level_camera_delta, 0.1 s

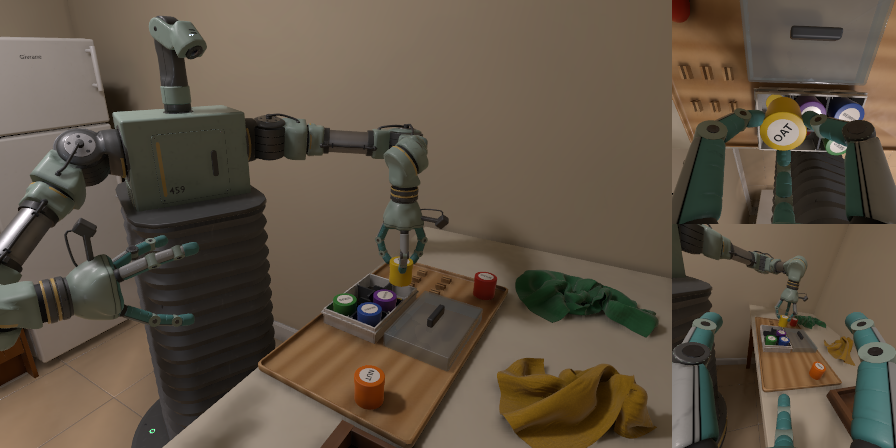R -252 318 599, 78 7 63, 59 27 -76, 142, tips 0 -82 147, 71 41 147, -71 41 147. L 147 449 885, 1 100 -1, -5 -1 -100, 48, tips 0 31 146, 28 -16 146, -27 -16 146. Base. Camera 1384, 0 37 93, 100 1 0

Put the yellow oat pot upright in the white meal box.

R500500500500500500500 L499506522500493500485t500489497i487508495m514508495 B500500500
